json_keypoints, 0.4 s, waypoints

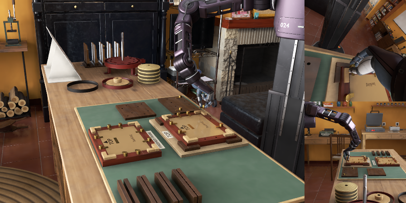R 346 -230 82, -1 -1 -100, -56 83 0, 7, tips 12 28 106, 20 47 106, 5 47 106, -8 35 50, -18 34 46. Base. Camera 1423 482 568, -68 -64 -35, -69 72 2
{"arm": {"points": [346.5, -228.6, 201.8, 353.0, -240.8, 81.9, 338.2, -218.7, 81.8], "thumb": [12.4, 28.1, 105.7], "index": [20.1, 47.1, 106.2], "middle": [4.9, 47.5, 105.9], "ring": [-8.2, 34.8, 50.3], "little": [-18.1, 33.9, 45.7]}, "base": [0.0, 0.0, 0.000]}

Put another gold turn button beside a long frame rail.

{"arm": {"points": [377.8, -178.1, 194.7, 383.0, -187.2, 74.7, 371.7, -170.1, 74.6], "thumb": [13.4, 37.1, 103.4], "index": [19.0, 42.6, 104.2], "middle": [4.7, 43.3, 104.1], "ring": [-8.2, 35.0, 50.2], "little": [-17.8, 33.9, 45.9]}, "base": [0.1, -0.1, 0.000]}
